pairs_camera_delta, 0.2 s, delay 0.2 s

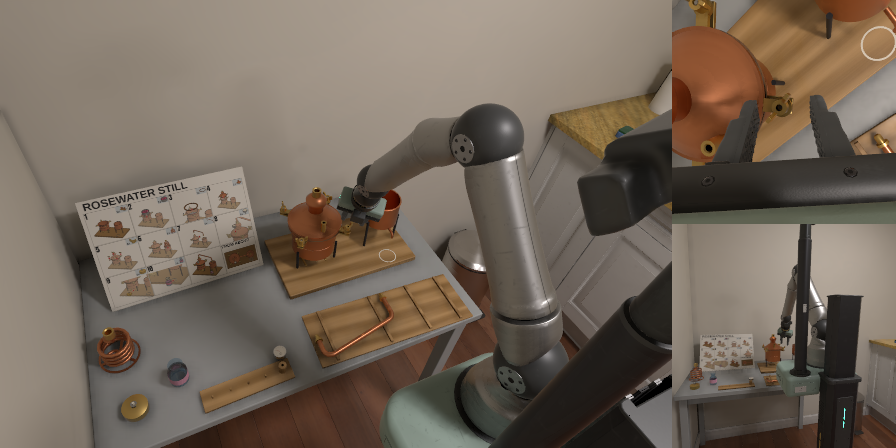R 47 -15 1178, -17 35 92, 95 30 6, 41. Base. Camera 1038, 9 -71 -70

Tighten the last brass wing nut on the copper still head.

position x=-1 y=-1 z=-1 rotation rx=-22.5 ry=+15.6 rz=+16.2 | base forward=+0 left=+0 turn_left=+0.0
